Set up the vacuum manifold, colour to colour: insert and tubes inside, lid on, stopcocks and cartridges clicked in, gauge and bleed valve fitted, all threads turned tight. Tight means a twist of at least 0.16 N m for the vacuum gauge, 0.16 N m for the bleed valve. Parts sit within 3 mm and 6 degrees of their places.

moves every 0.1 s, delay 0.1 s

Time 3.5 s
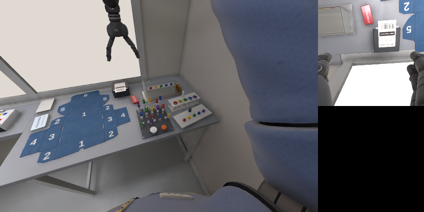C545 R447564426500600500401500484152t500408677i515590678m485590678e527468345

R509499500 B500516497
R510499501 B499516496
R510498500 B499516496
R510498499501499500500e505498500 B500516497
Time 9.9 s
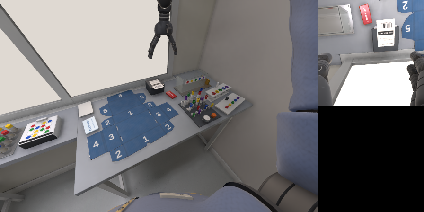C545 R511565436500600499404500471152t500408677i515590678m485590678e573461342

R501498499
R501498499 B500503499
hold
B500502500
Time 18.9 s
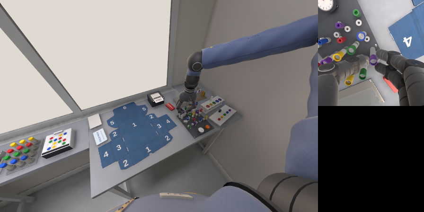C545 R548643376501600500400501507018t500479676i515519678m485519678e639511342

hold
Rt500504500i500496500m500496500
Rt500505500
Rt500505500i500495500m500495500
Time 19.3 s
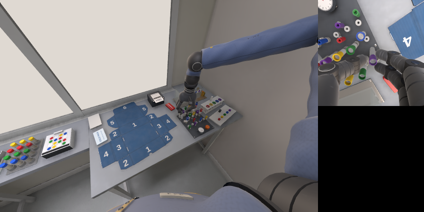C545 R548643377500600500400500507014t500481677i515517678m485517678e639511342

Rt500505500i500495500m500495500
Rt500505500i500495500m500495500
Rt500505500i500495500m500495500
Rt500499500i500500499m500495500
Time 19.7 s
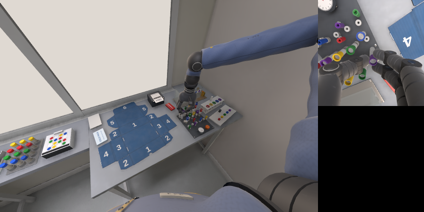C545 R548643377500600500400500507004t500486677i515513678m485512678e639511342

Rt500501500i500499500m500497500
R499498499t500504498i500498499m500499499
R499492499e502496497
R499485499e503492495
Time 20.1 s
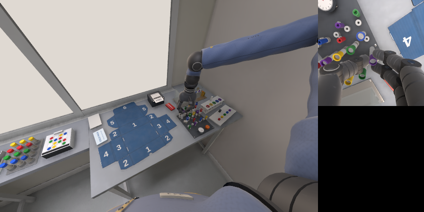C545 R548642377500600500400500507003t500486677i515512678m485512679e639511342

R499477499t500503499m500498499e505489492
R500470499e506487490
R504461501500502500500e509484485
R510455504500505500500e512483481
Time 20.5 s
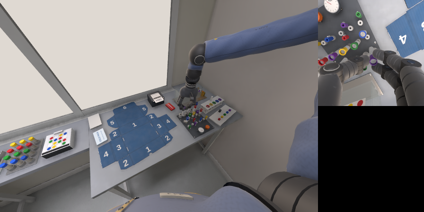C545 R549632377500600500400500508003t500487677i515512678m485512678e640506339

R521456509500509500500e518487477
R531461514500513499500e522493476
R539471518499516499500e523500478
R544480521499518499500e523505480
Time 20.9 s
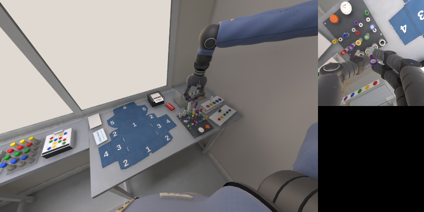C545 R559615382500600500403500522003t500487677i515512678m485512678e647500329

R546489523500519499500e522508482
R546494522500519499500e520510484
R546498521500519499500e518512486
R545501521500520499500e516512488
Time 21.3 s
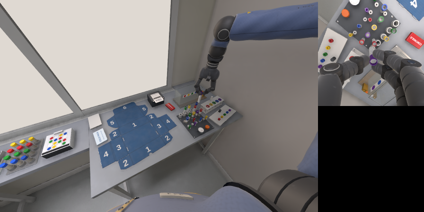C545 R579611391500600499412500548003t500487677i515512678m485512678e656502321

R546505522501520499500e513513491
R546506522501519499500e512513492
R546508522500519499500e510514495
R546510522500519499500e509514496
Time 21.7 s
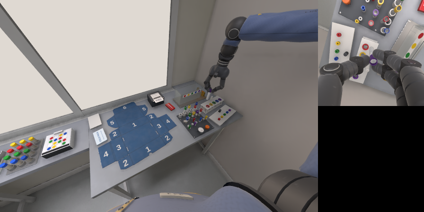C545 R598614400499600499429500571003t500487677i515512678m485512678e662507316

R545512522501519499500e507514498
R545513521501519498500e506513499
R545515521501519499500e504513502
R542515520501518499500
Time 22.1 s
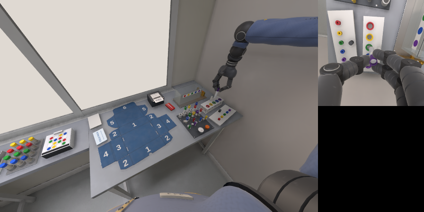C545 R618619409499600499452501588003t500487677i515512678m485512678e665512314

R536515517501515499500
R528513513501511499500
R518511508501508499500
R509507504501505499500
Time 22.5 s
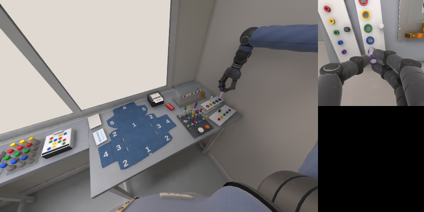C545 R633626416499600499470501595003t500487677i515512678m485512678e666517315

R504503501
hold
hold
hold
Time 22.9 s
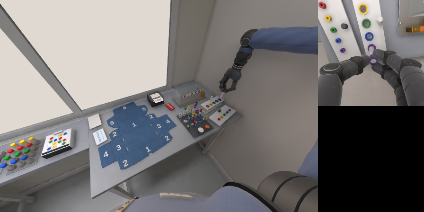C545 R635628417500600499473501596003t500487677i515512678m485512678e666518315

R499500498502500499500
R499502498504500498500
R500503497505500497500
R500504497505500498500
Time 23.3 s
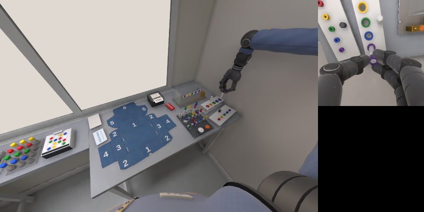C545 R635629417502600503473498596003t500487677i515512678m485512678e667519314

R499509497e503506498
R499515498e499505503
R499522499
R499526499
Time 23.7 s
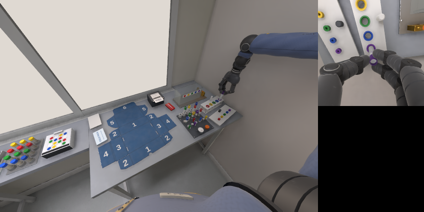C545 R635634416503600506473495596003t500487677i515512678m485512678e669520313

R499522499
R500514498
R499506498e502510501
hold
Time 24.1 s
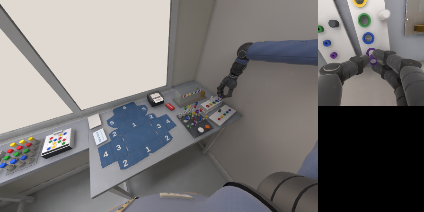C545 R635643416503600506473495596003t500487677i515512678m485512678e669524314

hold
hold
hold
hold
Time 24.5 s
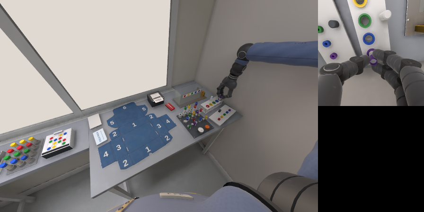C545 R635644416503600506473495596003t500487677i515512678m485512678e669526314

Rt500501500i500499500
Rt500499500i500499500m500499500
Rt500499500i500502500m500502500
Rt500497500i500503500m500503500
Rt500496500i500505500m500505500
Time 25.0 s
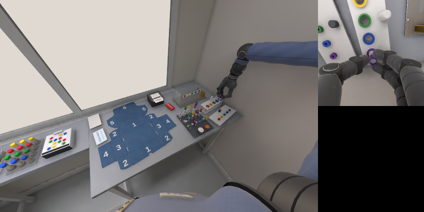C545 R635644416503600506473495596005t500486677i515513678m485513678e669526314

Rt500494500i500507500m500507500
Ri500507500m500507500
Rm500504500
Ri500501500m500501500
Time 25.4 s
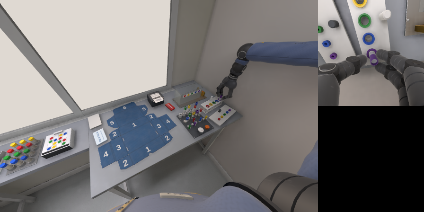C545 R635644416503600506473495596018t500480677i515520678m485520678e669526314

Ri500499500m500499500
R499494499
R499488499i500499500
R496484498500499499500
R492482496500498499500
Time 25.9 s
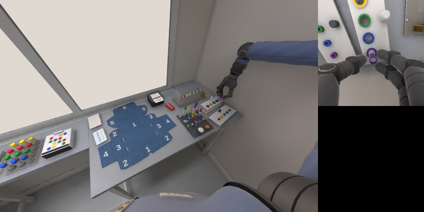C545 R635642416503600506473495596018t500479677i515520678m485520678e670525313

R482484491500496500500
R470487486499493501500e497494502
R459490482499490500500e494493506
R452491481499488500500e492494509
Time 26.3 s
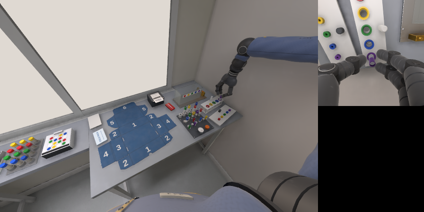C545 R628636413503600506467495594018t500479677i515520678m485520678e669523313

R450494479498488500500e491494510
R450495479498488501500e490494511
R449495478498488501500e489493512
R450496478498488501500e488495514
